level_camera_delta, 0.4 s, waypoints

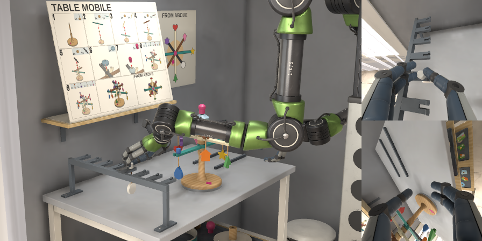R 320 535 1804, -57 72 40, 39 67 -64, 37, tips 0 -28 145, 12 27 147, -12 26 147. L -160 489 1549, -71 64 29, 58 32 75, 11, tips 0 11 145, 12 -19 147, -12 -14 145. Base. Camera 1405, 0 22 98, 100 0 0

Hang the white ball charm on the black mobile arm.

R500500500500500500499t500500500i500501500m500500500 L509495511500500500489t500493497i500500500m500510496 B500500500
